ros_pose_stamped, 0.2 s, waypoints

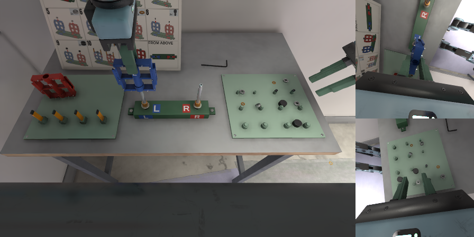R 492 -369 93, 0 62 -79, 100 1 1, 36. L 468 95 187, 0 1 -100, -100 -7 0, 22. Base. Head 0 60. Camera 191 0 437, 50 0 -87, 0 -100 0
right_pose: {position: {x: 0.4917, y: -0.3692, z: 0.0929}, orientation: {x: -0.666, y: -0.671, z: -0.233, w: 0.229}}
right_gripper: {position: 0.0357}
left_pose: {position: {x: 0.4678, y: 0.0950, z: 0.1874}, orientation: {x: -0.730, y: 0.684, z: 0.002, w: 0.003}}
left_gripper: {position: 0.0224}
base: {forward: 0.0000, left: 0.0000, turn_left: 0.000}
head: {pan: 0.001, tilt: 1.049}

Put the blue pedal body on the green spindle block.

right_pose: {position: {x: 0.4917, y: -0.3691, z: 0.0929}, orientation: {x: -0.666, y: -0.671, z: -0.233, w: 0.229}}
left_pose: {position: {x: 0.4679, y: 0.0949, z: 0.1839}, orientation: {x: -0.730, y: 0.684, z: 0.002, w: 0.003}}
left_gripper: {position: 0.0000}
head: {pan: 0.003, tilt: 1.048}
